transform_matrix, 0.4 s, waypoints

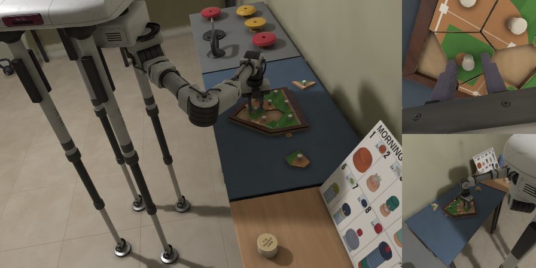R 614 78 45, 0 1 -100, 98 22 0, 34. Base. Camera 717 -1081 929, -22 73 -65, 97 18 -14
matrix: -0.220 0.976 0.002 0.614 0.976 0.220 0.009 0.078 0.008 0.004 -1.000 0.045; gripper: 0.034
base: 0.000 0.000 0.000

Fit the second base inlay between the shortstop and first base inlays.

matrix: -0.290 0.957 0.002 0.646 0.957 0.290 0.009 0.029 0.008 0.004 -1.000 0.070
